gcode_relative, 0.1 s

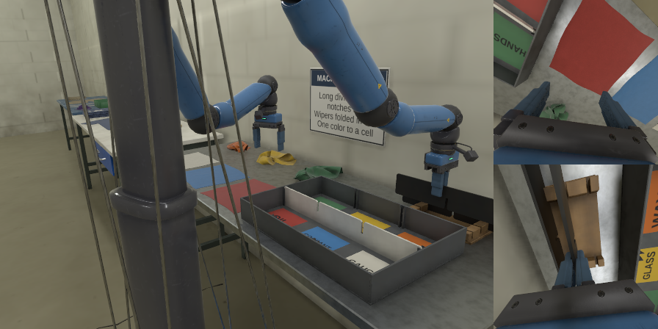R 601 -419 98, 1 -1 -100, -93 37 -1, 9. L 561 159 186, 0 0 -100, 0 100 0, 94. Base. Camera -548 -556 512, 77 57 -29, 58 -81 -5

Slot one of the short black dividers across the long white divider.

T1 G91 G1 X-1.0 Y0.0 Z13.0 A0.0 B-0.1 C-0.5 S0.0
